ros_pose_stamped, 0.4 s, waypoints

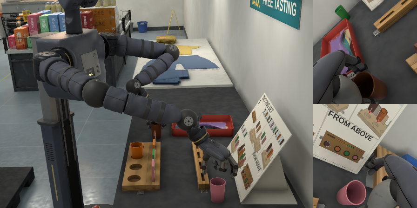R 751 -236 110, 0 0 -100, 99 12 0, 80, tips 15 -1 125, 24 94 126, 7 94 125, -10 40 66, -22 39 60. L 352 157 67, 0 0 -100, -94 -34 0, 44, tips 15 -12 125, 23 -70 125, 6 -72 125, -10 -40 60, -21 -40 54. Base. Camera 1020 -1343 785, -38 86 -35, 92 39 -4
right_pose: {position: {x: 0.7509, y: -0.2362, z: 0.1099}, orientation: {x: 0.662, y: 0.750, z: 0.000, w: 0.001}}
right_gripper: {position: 0.0797}
right_thumb: {thumb_x: 0.0151, thumb_y: -0.0008, thumb_z: 0.1246}
right_index: {index_x: 0.0239, index_y: 0.0940, index_z: 0.1257}
right_middle: {middle_x: 0.0066, middle_y: 0.0938, middle_z: 0.1251}
right_ring: {ring_x: -0.0102, ring_y: 0.0401, ring_z: 0.0660}
right_little: {little_x: -0.0217, little_y: 0.0387, little_z: 0.0596}
left_pose: {position: {x: 0.3522, y: 0.1568, z: 0.0674}, orientation: {x: 0.819, y: -0.574, z: 0.000, w: 0.001}}
left_gripper: {position: 0.0442}
left_thumb: {thumb_x: 0.0155, thumb_y: -0.0119, thumb_z: 0.1245}
left_index: {index_x: 0.0234, index_y: -0.0703, index_z: 0.1254}
left_middle: {middle_x: 0.0060, middle_y: -0.0719, middle_z: 0.1251}
left_ring: {ring_x: -0.0098, ring_y: -0.0398, ring_z: 0.0596}
left_little: {little_x: -0.0212, little_y: -0.0397, little_z: 0.0542}
base: {forward: 0.0000, left: 0.0000, turn_left: 0.000}

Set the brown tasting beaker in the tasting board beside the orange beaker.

right_pose: {position: {x: 0.7509, y: -0.2363, z: 0.1098}, orientation: {x: 0.662, y: 0.750, z: 0.000, w: 0.001}}
right_gripper: {position: 0.0798}
right_thumb: {thumb_x: 0.0152, thumb_y: -0.0007, thumb_z: 0.1246}
right_index: {index_x: 0.0238, index_y: 0.0942, index_z: 0.1256}
right_middle: {middle_x: 0.0065, middle_y: 0.0940, middle_z: 0.1251}
right_ring: {ring_x: -0.0103, ring_y: 0.0404, ring_z: 0.0655}
right_little: {little_x: -0.0214, little_y: 0.0387, little_z: 0.0597}
left_pose: {position: {x: 0.3513, y: 0.1543, z: 0.0858}, orientation: {x: 0.819, y: -0.574, z: 0.000, w: 0.001}}
left_gripper: {position: 0.0295}
left_thumb: {thumb_x: 0.0163, thumb_y: -0.0253, thumb_z: 0.1234}
left_index: {index_x: 0.0225, index_y: -0.0633, index_z: 0.1237}
left_middle: {middle_x: 0.0060, middle_y: -0.0658, middle_z: 0.1233}
left_ring: {ring_x: -0.0098, ring_y: -0.0408, ring_z: 0.0575}
left_little: {little_x: -0.0213, little_y: -0.0410, little_z: 0.0516}
base: {forward: -0.0003, left: 0.0000, turn_left: -0.001}
